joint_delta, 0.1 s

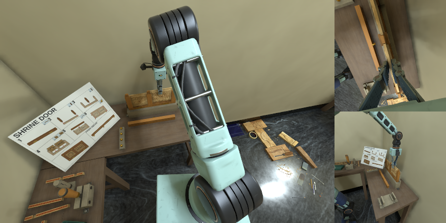R joints -24 48 -14 79 13 54 87, 601 160 202, 1 1 -100, 98 18 1, 10. Torso joints 425. Base. Camera -6 133 793, 60 -2 -80, -3 -100 0

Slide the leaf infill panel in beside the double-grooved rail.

R501507501503502490499490 B500500500
